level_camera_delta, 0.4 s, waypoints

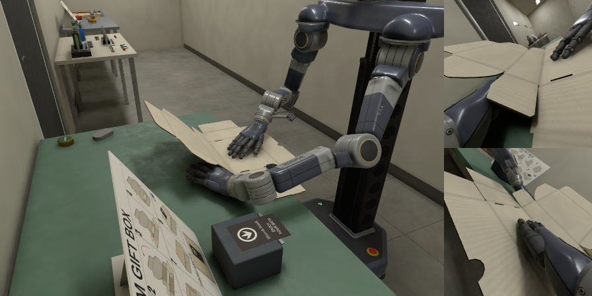R 97 591 1007, -16 96 -22, -57 -27 -78, 33, tips 56 104 74, 27 146 94, 4 157 95, -18 148 94, -40 123 85. L -32 583 799, -26 88 41, 66 47 -59, 28, tips 52 -105 75, 27 -143 97, 5 -153 102, -18 -145 98, -39 -121 88. Base. Camera 1328, -1 48 88, 100 2 0

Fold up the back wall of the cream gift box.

R501510504505499496484t500500501i500494507m500495505r501492508l500500499 L494475538492524512502t508502499i499500500m500500500r500500500l499498497 B500500500
